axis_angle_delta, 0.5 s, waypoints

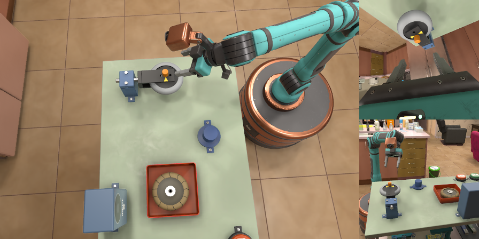R 693 326 1229, 72 -7 -69, 9 100 0, 71. Camera 633 750 1996, 4 -28 -96, -99 -17 0

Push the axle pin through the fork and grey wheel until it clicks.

done
